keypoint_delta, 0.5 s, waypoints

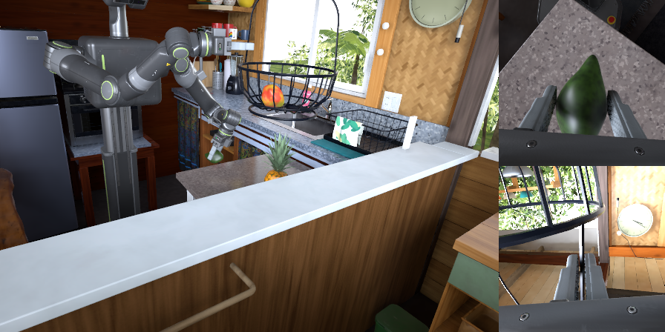R 2 52 1050, 93 -1 36, -36 0 93, 7. L -135 572 1468, -39 92 2, 36 13 92, 55. Camera 1527, 2 39 92, 100 -6 0

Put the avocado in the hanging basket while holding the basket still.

R500500499499500506501500498 L503478500496499495500501506
